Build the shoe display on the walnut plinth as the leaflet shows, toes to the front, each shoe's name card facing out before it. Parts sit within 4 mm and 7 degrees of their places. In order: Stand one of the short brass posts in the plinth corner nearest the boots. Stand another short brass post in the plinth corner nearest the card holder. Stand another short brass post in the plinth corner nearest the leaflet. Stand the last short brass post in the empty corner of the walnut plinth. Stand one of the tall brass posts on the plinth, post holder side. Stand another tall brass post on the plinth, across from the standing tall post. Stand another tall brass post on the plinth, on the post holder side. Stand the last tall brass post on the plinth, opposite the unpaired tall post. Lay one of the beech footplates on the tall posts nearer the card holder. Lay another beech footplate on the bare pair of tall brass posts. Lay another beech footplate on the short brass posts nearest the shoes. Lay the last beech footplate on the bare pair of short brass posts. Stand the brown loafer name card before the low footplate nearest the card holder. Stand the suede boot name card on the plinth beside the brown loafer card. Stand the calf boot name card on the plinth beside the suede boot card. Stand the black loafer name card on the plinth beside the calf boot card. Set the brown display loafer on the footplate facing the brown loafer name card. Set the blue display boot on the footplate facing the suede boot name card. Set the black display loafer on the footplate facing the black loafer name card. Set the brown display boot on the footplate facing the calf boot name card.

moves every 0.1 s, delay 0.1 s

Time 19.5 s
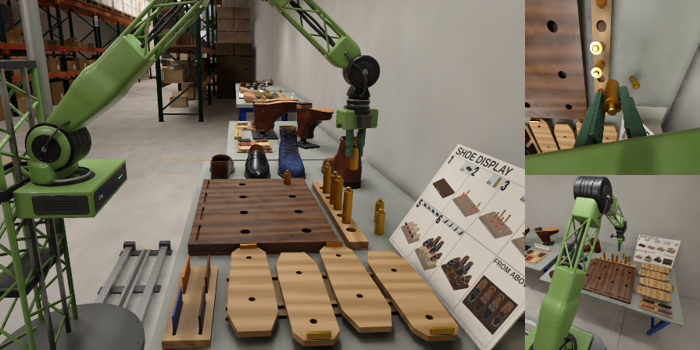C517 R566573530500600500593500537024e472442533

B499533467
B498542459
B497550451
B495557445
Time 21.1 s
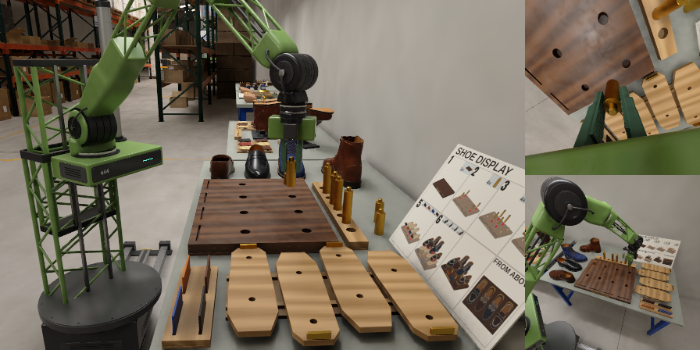C517 R515573489500600500598500478024e438442545

B495507491
hold
hold
hold
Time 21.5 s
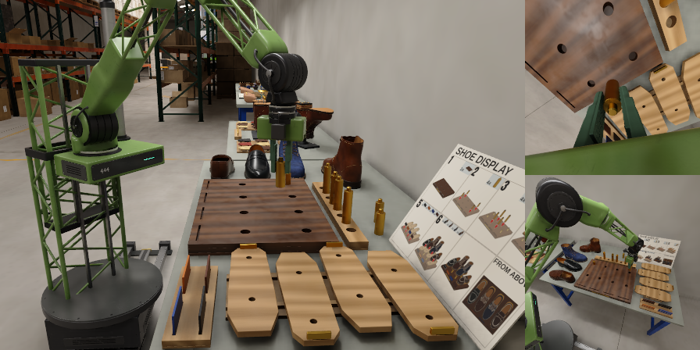C517 R511574488500600500597500476024e437442545

hold
hold
R495500500500498500500
R489502499500495500500
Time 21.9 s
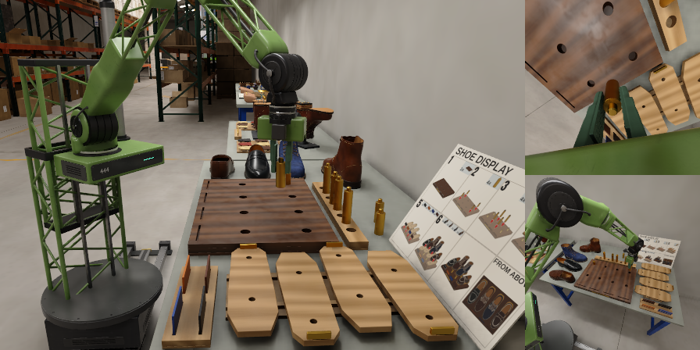C517 R510574488500600500597500477024e437442545

R479509498500491500500
R471519497500488500500
R466530496500486500500
R466536496500486501500
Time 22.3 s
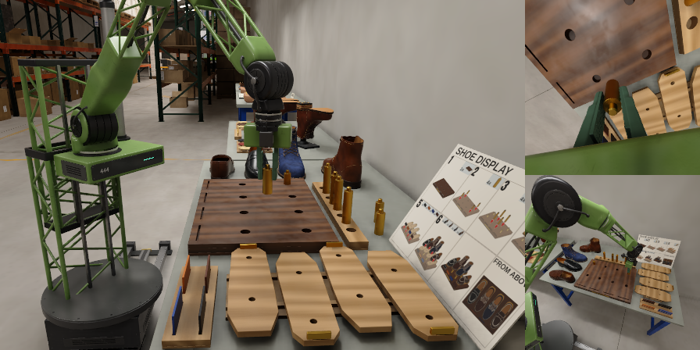C517 R499581487501600500600499493024e433441542

R471540497500488501500
R478538498500491500500
R487528499500495500500
R494518500500497500500
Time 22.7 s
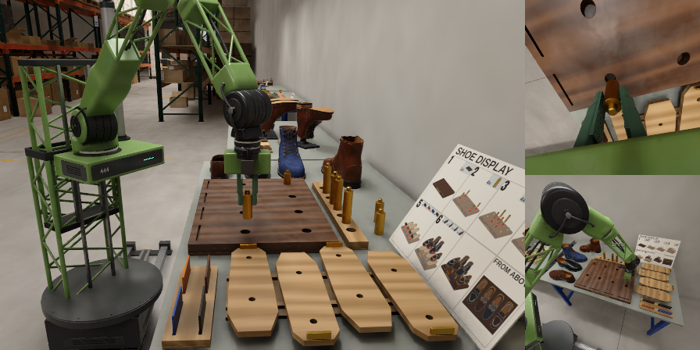C517 R489597486500600500600500507024e434445536

R498508500
hold
hold
hold
hold
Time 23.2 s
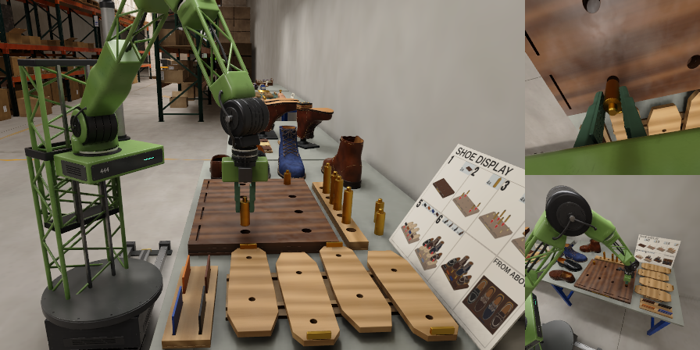C517 R489599486500600500600500508024e434446535

R500506500
R500512500
R500513500
R500509500
R500511500
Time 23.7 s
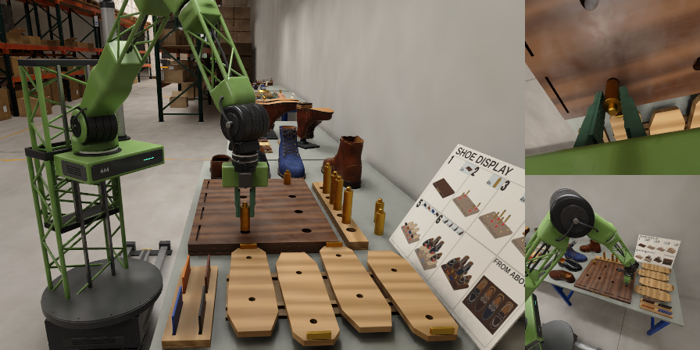C517 R489603486500600500600500508024e436449534

R500515500
R499515500
R499511500
R499506500
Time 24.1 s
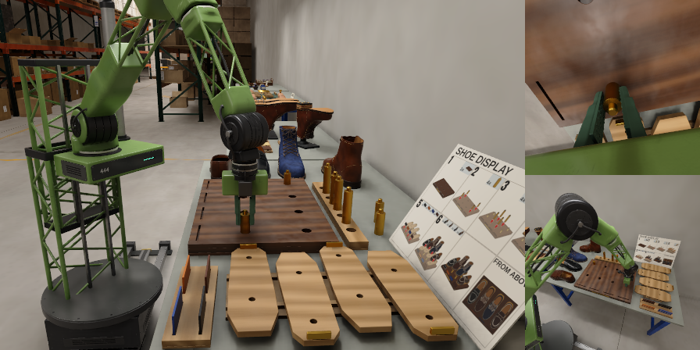C517 R489608486500600500600500508024e438452532

hold
hold
R499500500500500500516
hold
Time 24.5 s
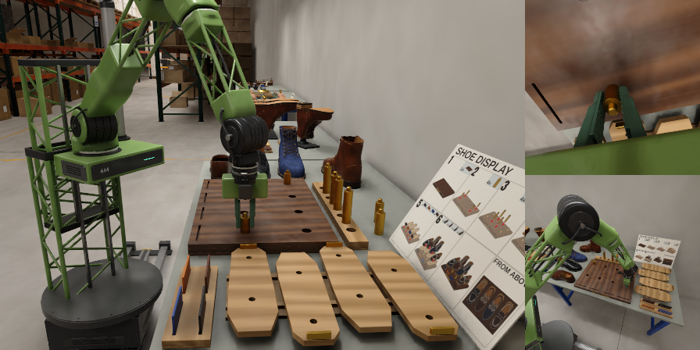C517 R489609486501600500600499508025e438452531

hold
hold
hold
R501495500
R501487500
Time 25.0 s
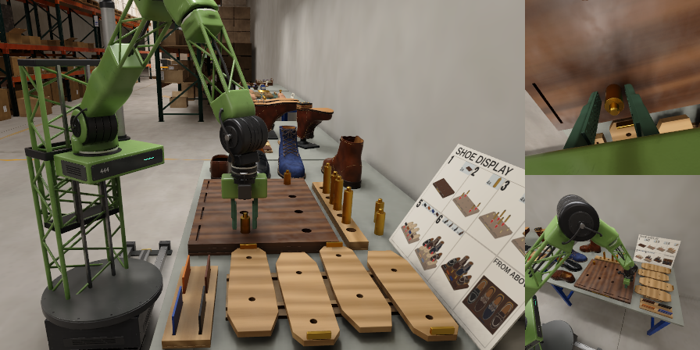C517 R489609486500600500600500508040e438452532

R500474500
R501464500
R507461501
R515466503
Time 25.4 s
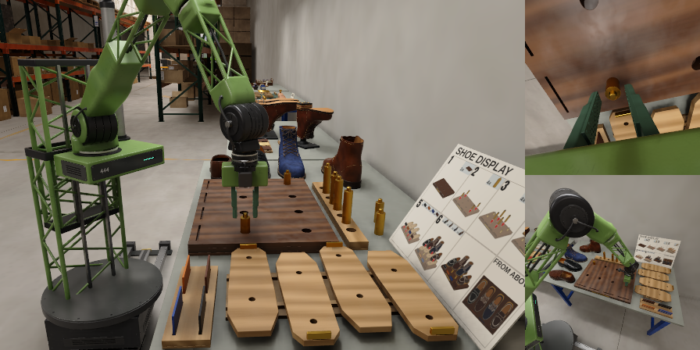C517 R489597486501600500600499508040e433445537

R528477505
R539487507
R547496509
R550499510
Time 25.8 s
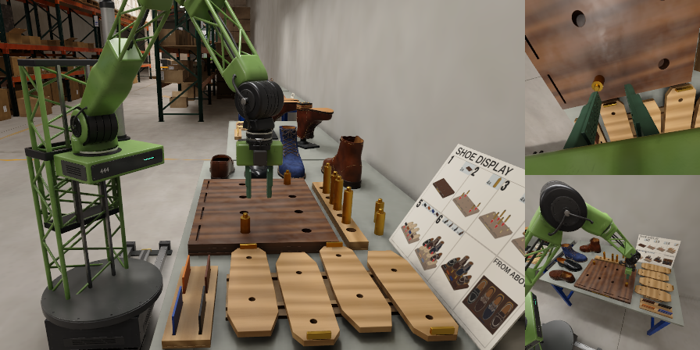C517 R503588488500600500600500508040e439446541

R551500509
R551500509500500500500
R551500509
R552501510
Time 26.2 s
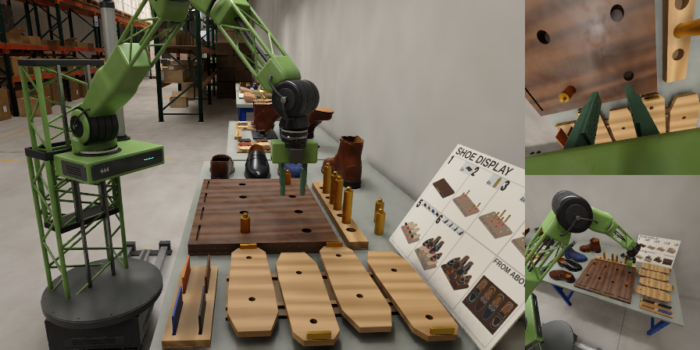C517 R524588492500600500600500508040e451455545

R552501509
R551500509
R551500509
R551500509
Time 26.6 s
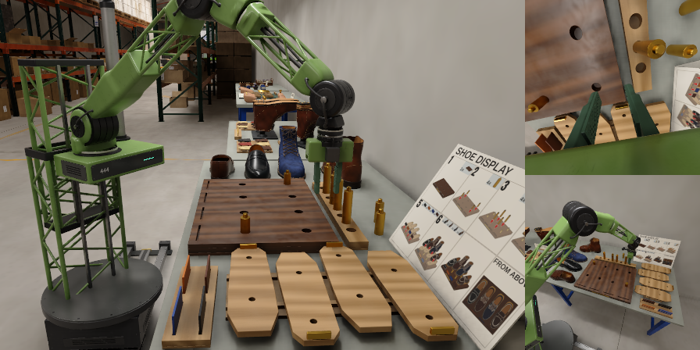C517 R547588496500600500600500508040e463467548

R552501510
R551501509
R547502509
R541506507
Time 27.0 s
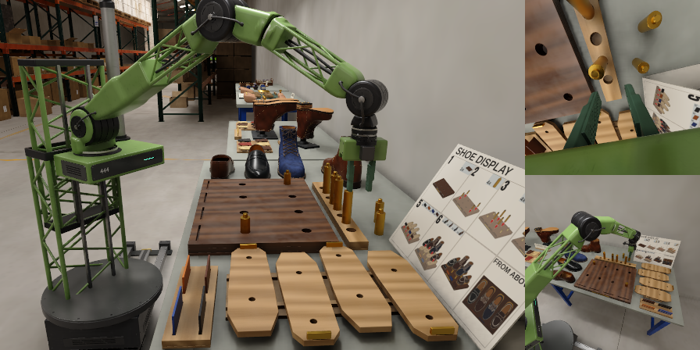C517 R569588501500600500600500508040e476482550

R530514505
R519522503
R508521501
R503515500
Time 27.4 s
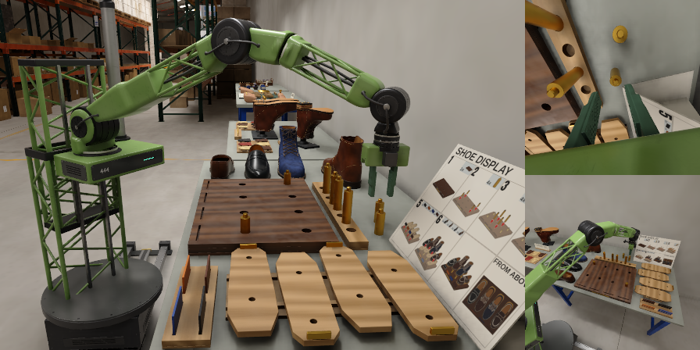C517 R580596503500600500600500508040e482494551

R500508500
hold
hold
hold
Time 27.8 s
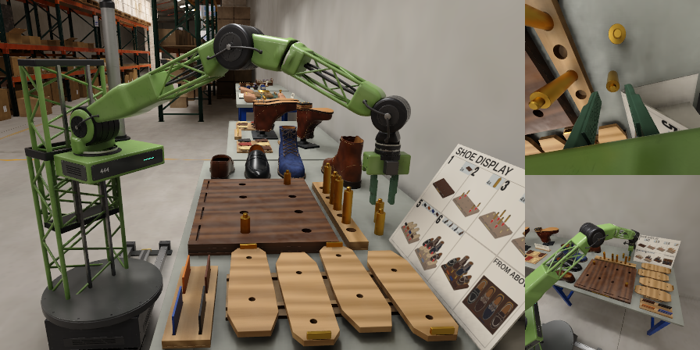C517 R580598503500600500600500508040e483495551

R500507500
R501514500
R501524500
R501528500
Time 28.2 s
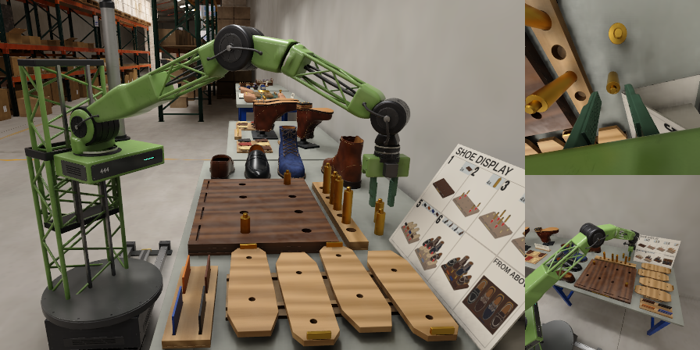C517 R581603503500600500600500508040e484498550

R500526500
R500520500
R500509500
hold
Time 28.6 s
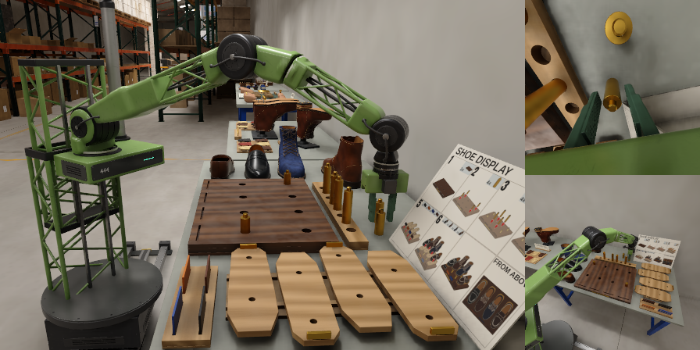C517 R581612503500600500600500508040e485502549

hold
R500500500500500500476
hold
hold
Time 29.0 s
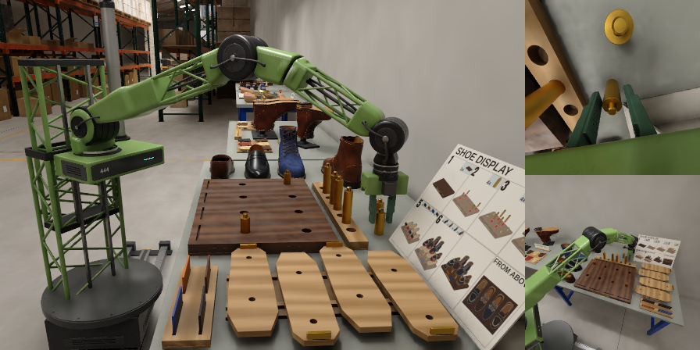C517 R581612503500600500600500508025e485502549

hold
hold
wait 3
R499494500
R498487500
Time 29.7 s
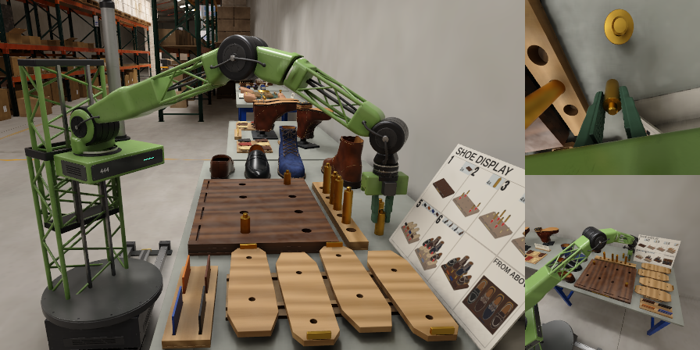C517 R581612503500600500600500508024e485502549

R492475498
R484468496
R471468492
R461477489
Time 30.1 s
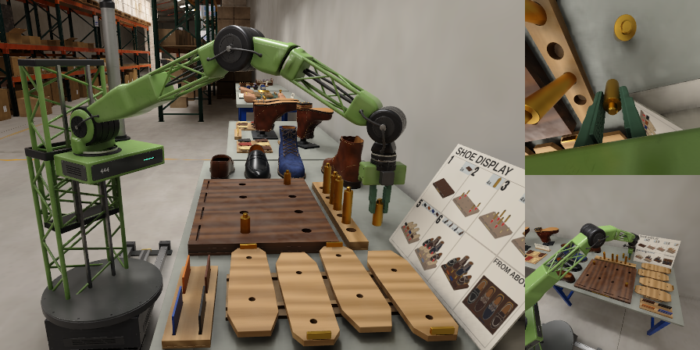C517 R576601502500600500600500508024e479489549

R454487487
R451494487
R450499487
R450500487
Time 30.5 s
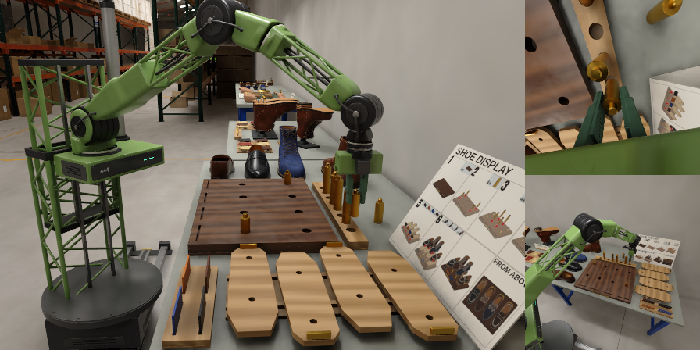C517 R556596496501600500600499508024e467473546

R451499486
R453499487
R461500490
R470501492
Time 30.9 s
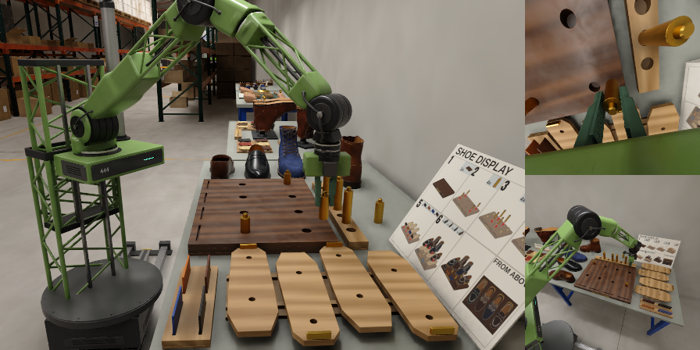C517 R533596490501600500600499508024e457463542

R483505495
R493508498
R499506499
hold
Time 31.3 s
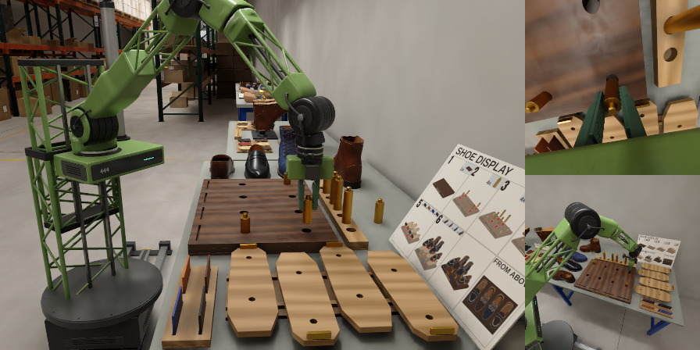C517 R529599488500600500600500508024e455463540

R499499500
hold
R500501500
R500506501
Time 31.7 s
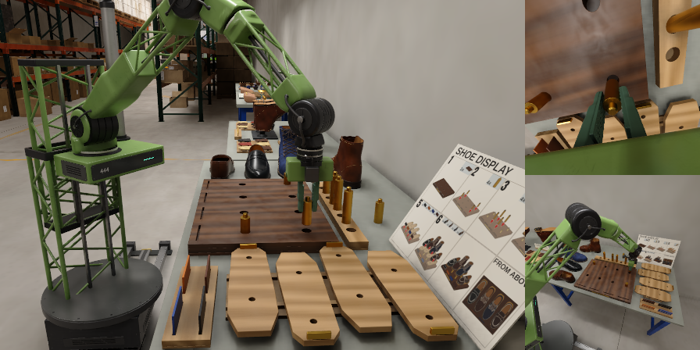C517 R529599488500600500600500508024e455463540

R500512501
R500512501
R500510500
R500511500
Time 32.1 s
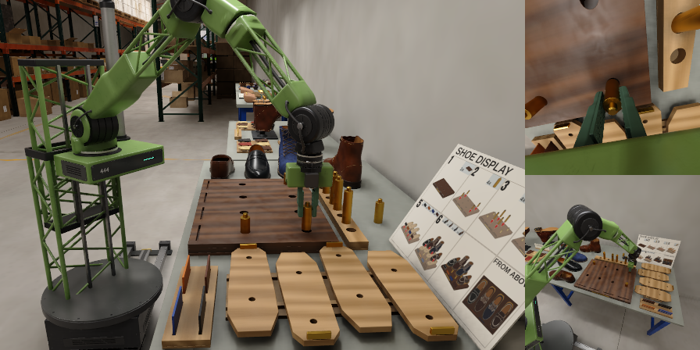C517 R529603489500600500600500508024e456465539

R500515500
R500516500
R499512500500500501500
R499506500
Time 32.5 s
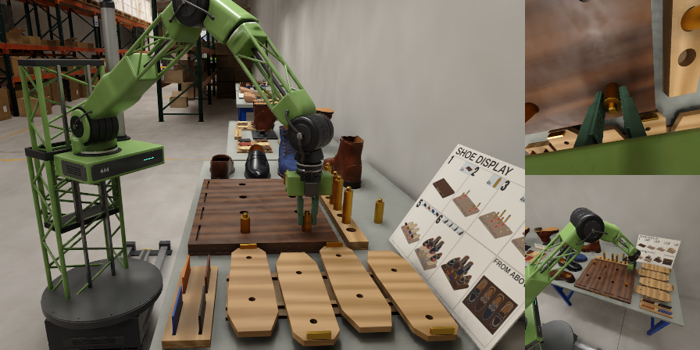C517 R529609489500600500600500508024e458468538

hold
hold
R499501500500500500516
hold
hold
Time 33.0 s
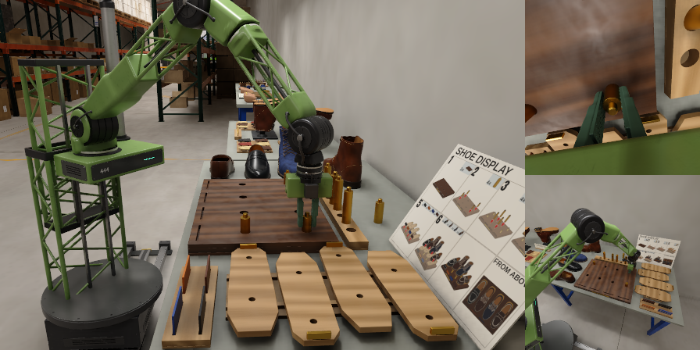C517 R529610489500600499600500508028e458468538

hold
hold
hold
R501496500
R501490500
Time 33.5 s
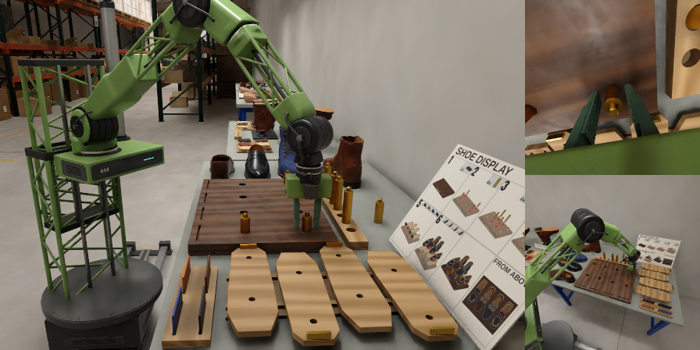C517 R528610488500600499600500508040e458468538

R500479500
R500466500
R503458503
R509458506
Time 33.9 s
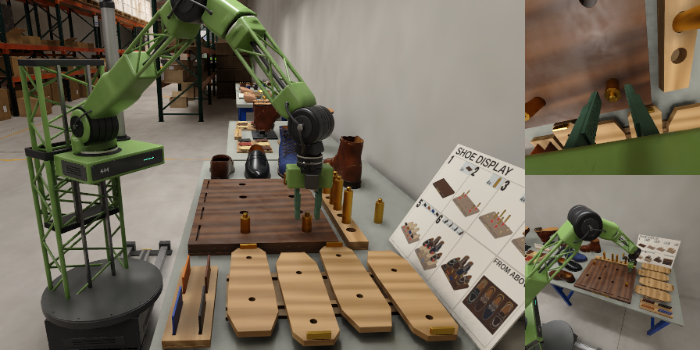C517 R529598488500600499600500508040e454461541

R520466512
R532478518
R540490524
R544497526
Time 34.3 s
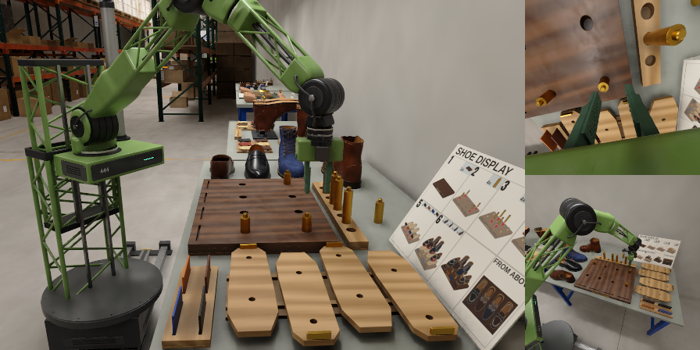C517 R541586496500600499600500508040e458460548

R546499528
R548501528
R547500528
R547501528
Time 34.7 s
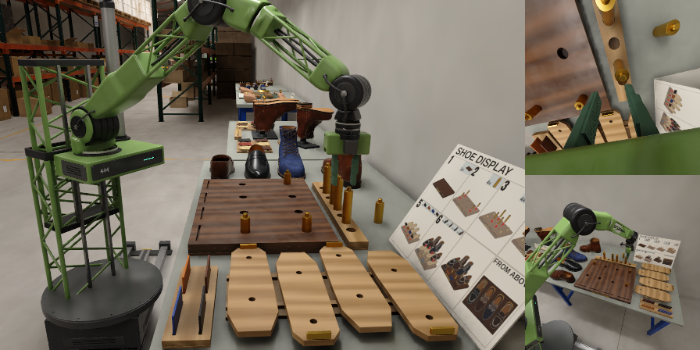C517 R559585507500600499600500508040e470470555

R546503528501500500500
R545506526
R539515523
R530525518
